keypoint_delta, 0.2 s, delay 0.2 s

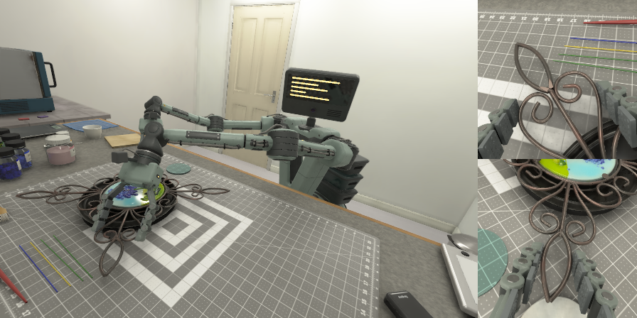R -304 352 762, 15 71 -69, -98 1 -19, 35. L -226 358 381, -12 70 -70, -99 0 17, 90. Camera 403, 4 39 92, 99 -11 0

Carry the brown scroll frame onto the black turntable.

R501500500528500506472500495 L501499500475500504525500496
